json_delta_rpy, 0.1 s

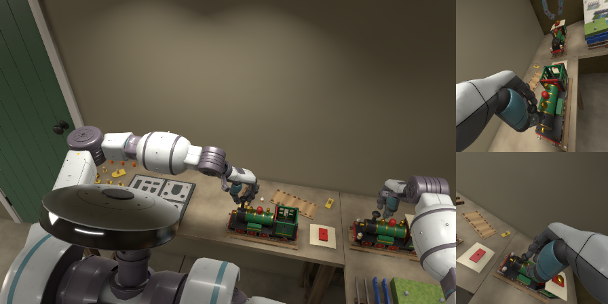R 601 -683 257, 0 -1 -100, 100 0 0, 16, tips 21 40 153, 34 76 155, 9 76 155. L 599 -178 196, 0 0 -100, -64 77 0, 22, tips 21 -37 153, 34 -79 155, 9 -80 155. Base. Camera -212 -284 1115, 75 15 -64, 21 -98 1

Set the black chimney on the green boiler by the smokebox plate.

{"right": {"grip": 0.14}, "left": {"position": {"x": 1.2, "y": -0.2, "z": -1.0}, "rotation": {"roll": -0.6, "pitch": -0.4, "yaw": 0.0}, "grip": 0.06}}
